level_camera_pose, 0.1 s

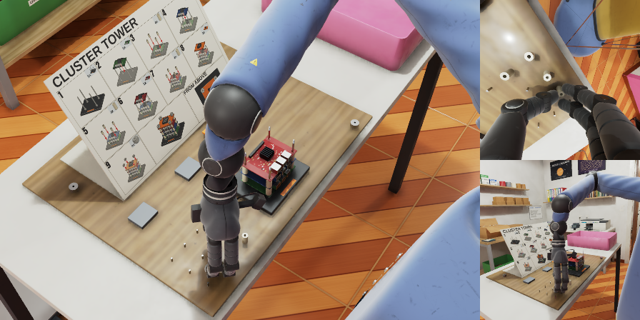R -44 1051 586, -5 98 -21, 24 -20 -95, 0, tips 0 -13 176, 15 12 178, -15 7 176. Camera 1088, 0 78 62, 100 0 0
R489763397495598479524480405000t500500500i500500500m500500500

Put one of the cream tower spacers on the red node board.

R489761397495598479524480405000t500504498i500494498
